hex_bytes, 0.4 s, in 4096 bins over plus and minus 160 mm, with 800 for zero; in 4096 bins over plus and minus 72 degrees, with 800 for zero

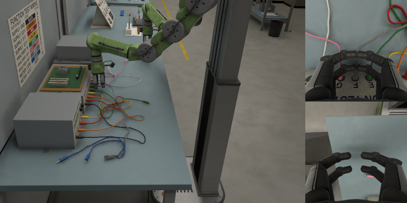R -4 695 1993, 0 100 0, 6 0 -100, 20, tips 19 -18 131, 18 18 131, -18 18 130, -18 -18 131. L -245 751 1467, 9 99 -5, 10 -6 -99, 0, tips 19 6 129, 18 -4 130, -18 -7 130, -18 8 130. Base. Camera 781, 2 49 87, 100 -5 0

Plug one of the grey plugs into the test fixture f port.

7FB7FE802800800800D748008008008008008008008008008008008008197FE813800800800FEF8008008008008008008008008008007FC7F4800800800
